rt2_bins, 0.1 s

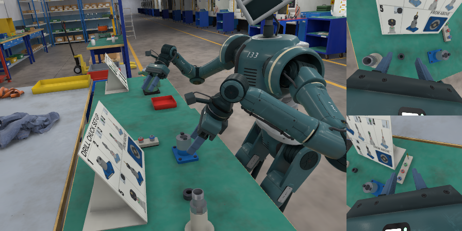R 492 -227 1049, 62 40 -68, 52 -85 -2, 42. L 425 308 1028, 45 -34 -83, -41 -90 15, 62. Base. Camera 598 975 1406, -16 -91 -39, -98 21 -7

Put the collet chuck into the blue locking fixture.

0 138 135 115 122 139 124 158 129 146 120 138 137 143 112 128 128 128
